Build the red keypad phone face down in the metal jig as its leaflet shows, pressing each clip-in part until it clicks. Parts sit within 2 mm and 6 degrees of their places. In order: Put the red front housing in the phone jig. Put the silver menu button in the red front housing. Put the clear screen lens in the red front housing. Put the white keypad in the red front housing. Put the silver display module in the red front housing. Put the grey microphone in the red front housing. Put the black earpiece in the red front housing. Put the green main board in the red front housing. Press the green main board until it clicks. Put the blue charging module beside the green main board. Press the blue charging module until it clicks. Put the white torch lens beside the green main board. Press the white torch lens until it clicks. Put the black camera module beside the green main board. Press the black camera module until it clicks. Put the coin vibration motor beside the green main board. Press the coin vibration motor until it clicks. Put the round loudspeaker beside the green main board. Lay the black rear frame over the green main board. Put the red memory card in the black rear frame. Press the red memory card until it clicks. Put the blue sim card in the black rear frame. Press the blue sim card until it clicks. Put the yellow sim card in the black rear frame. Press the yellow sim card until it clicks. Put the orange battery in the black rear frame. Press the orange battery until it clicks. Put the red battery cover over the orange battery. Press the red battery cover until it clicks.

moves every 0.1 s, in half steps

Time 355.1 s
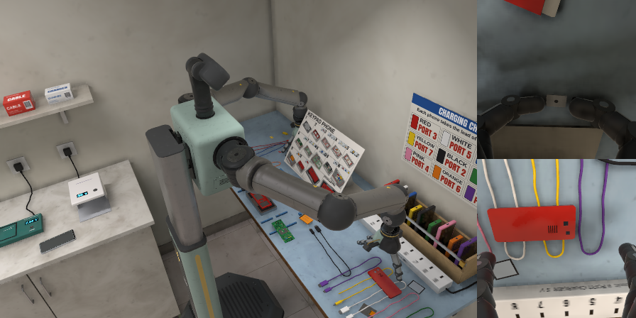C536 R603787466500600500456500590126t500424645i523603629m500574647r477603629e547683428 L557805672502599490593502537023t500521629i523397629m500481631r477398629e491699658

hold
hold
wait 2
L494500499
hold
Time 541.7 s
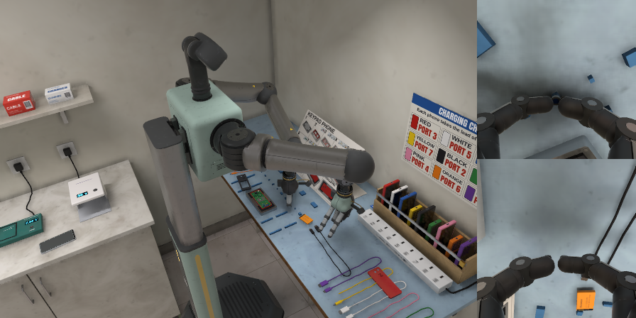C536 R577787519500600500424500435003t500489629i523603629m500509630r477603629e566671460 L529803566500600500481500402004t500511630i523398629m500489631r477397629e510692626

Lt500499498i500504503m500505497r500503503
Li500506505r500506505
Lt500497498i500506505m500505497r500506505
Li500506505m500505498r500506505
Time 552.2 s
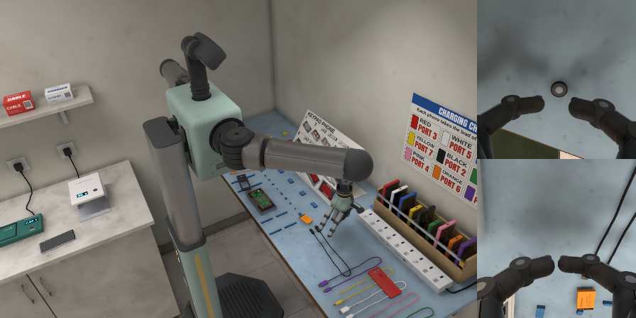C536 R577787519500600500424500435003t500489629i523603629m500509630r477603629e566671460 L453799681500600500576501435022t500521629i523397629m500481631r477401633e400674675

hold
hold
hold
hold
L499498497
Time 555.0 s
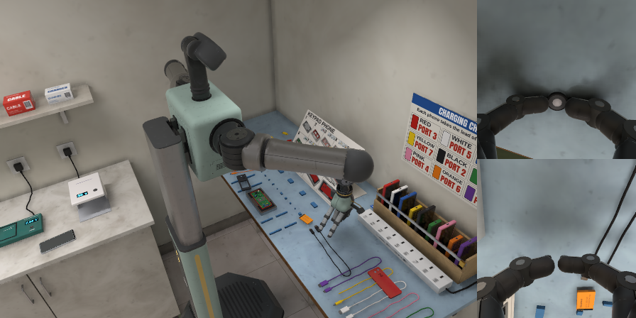C536 R577787519500600500424500435003t500489629i523603629m500509630r477603629e566671460 L454805680499600501575501434015t500517629i523397629m500485631r477397629e405676677

Li500506505r500506505
Lt500498500i500507506m500504499r500506505
Li500506505r500506505
L496498498i500506504r500506505
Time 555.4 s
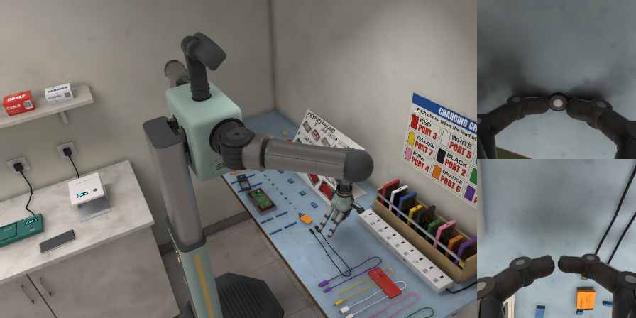C536 R577787519500600500424500435003t500489629i523603629m500509630r477603629e566671460 L454805680499600501576501434015t500518628i523402633m500486630r477402633e405676677

L498494499
L499488497t500497499i500503502r500507505
L499480497i500506504r500505503
L499474497i500507504m500504498r500504502
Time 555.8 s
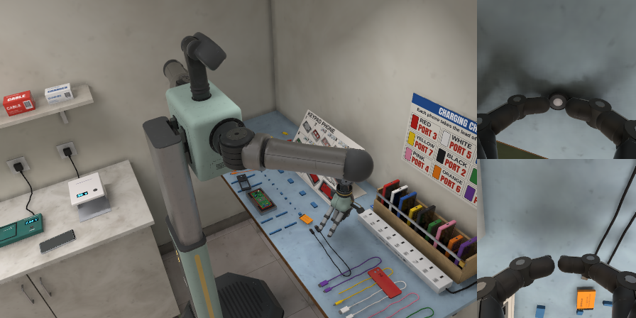C536 R577787519500600500424500435003t500489629i523603629m500509630r477603629e566671460 L453803680499600501575502434014t500518629i523407637m500486631r477409638e403675676

L499478497i500506504r500503502
Li500504502r500503502
hold
hold
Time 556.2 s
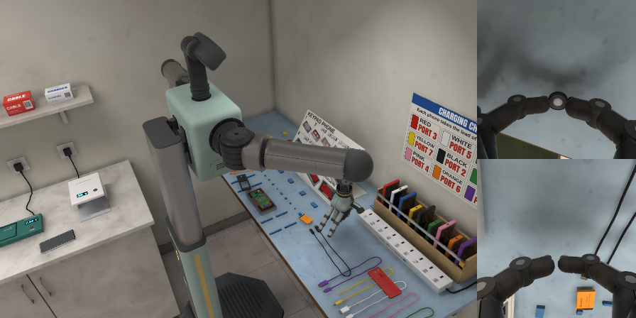C536 R577787519500600500424500435003t500489629i523603629m500509630r477603629e566671460 L453801680499600501575501434014t500518629i523413640m500486630r477412640e401675676

L510492473500508500500
L520482445500518500500
L534480416500528500500
L544482397500536500500
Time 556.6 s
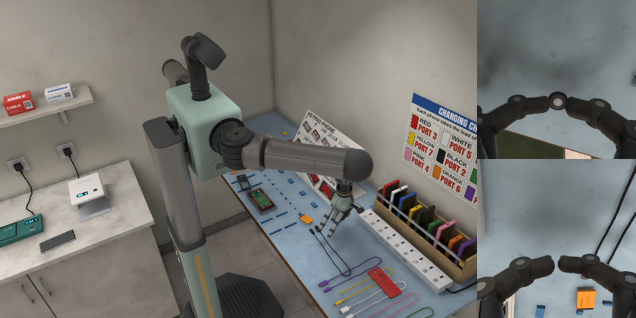C536 R577787519500600500424500435003t500489629i523603629m500509630r477603629e566671460 L458798669499600501567501425014t500518629i523414640m500486630r477413640e403675677

L547484387500538500500e560514519
L547486387498538499500e579516517
L550486386498540499500e597518518
L545488390500538500500
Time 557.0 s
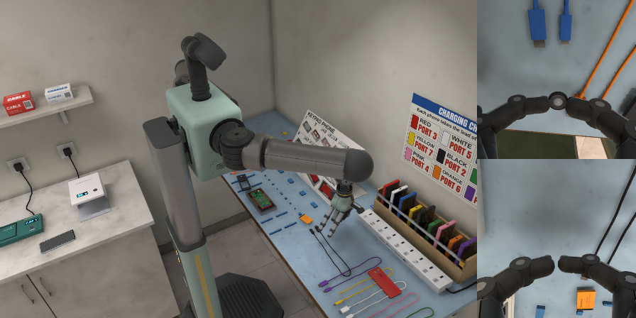C536 R577787519500600500424500435003t500489629i523603629m500509630r477603629e566671460 L468795645500600501542501409014t500518629i523414640m500486630r477413640e420679680

L547490387500538500500
L548492385497540501500
L548492385497540501500e655532474
L547494387500540500500
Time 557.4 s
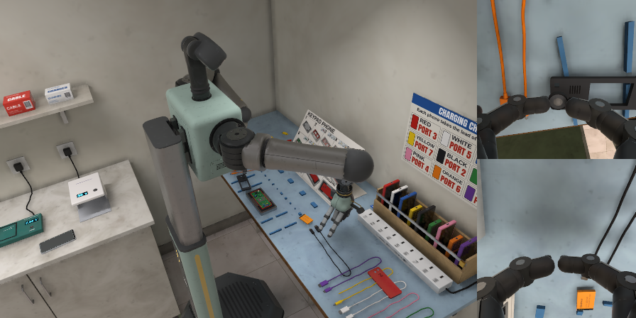C536 R577787519500600500424500435003t500489629i523603629m500509630r477603629e566671460 L479793619500600500512500401014t500518629i523414640m500486630r477413640e450686678

L546496389500540500500
L545498386500538500500
L547502387500538500500
L544508392500538500500
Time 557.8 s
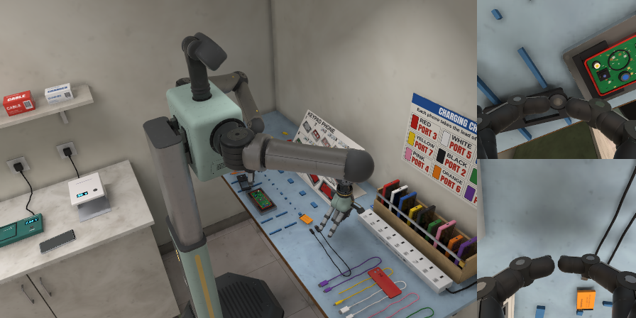C536 R577787519500600500424500435003t500489629i523603629m500509630r477603629e566671460 L489793594500600500482500402014t500518629i523414640m500486630r477413640e483694662

L535514414498530499500e578520422
L523518440498520499500
L510512469498510499500
hold
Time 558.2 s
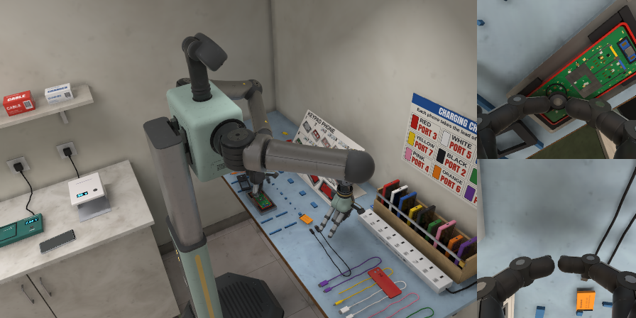C536 R578787519500600500424500435003t500489629i523603629m500509630r477603629e566671460 L495796580500600500467500406014t500518629i523414640m500486630r477413640e495698648

hold
L496500503500500500500
hold
hold
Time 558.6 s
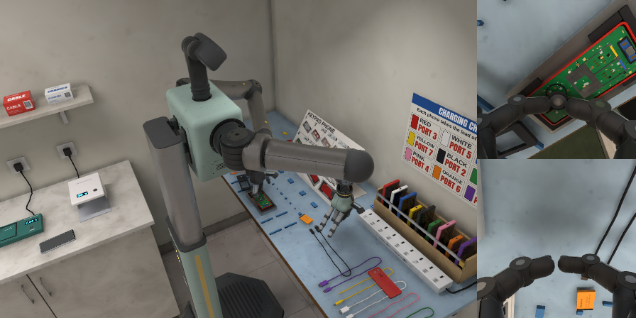C536 R577787519500600500424500435003t500489629i523603629m500509630r477603629e566671460 L495797580500600500466500406014t500518629i523414640m500486630r477413640e495698648

hold
hold
L496498503
L497500505
